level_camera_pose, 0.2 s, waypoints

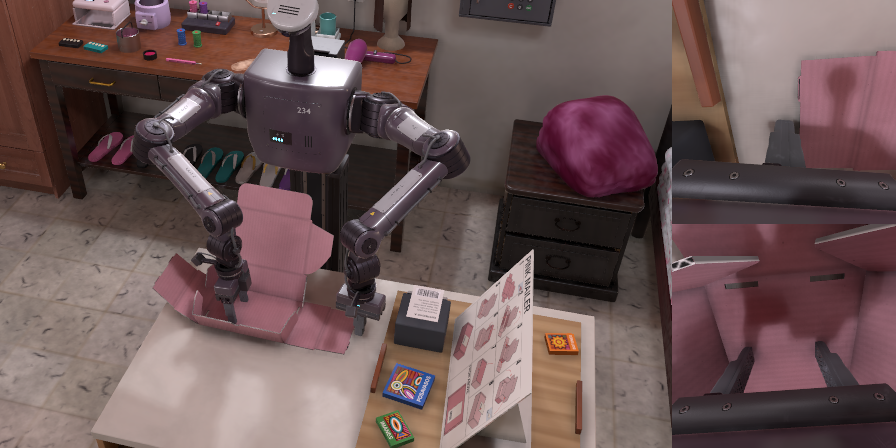R -237 1435 1424, 9 100 -3, 27 0 96, 70. L 70 1429 1347, 0 100 0, -93 0 38, 0. Base. Camera 1450, 1 63 78, 100 -1 0
R441859606509600497527500596070 L518857587500600500407500538000 B500500500

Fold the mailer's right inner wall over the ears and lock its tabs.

R441862606510599497527500596069 L517859586500600500407500538000
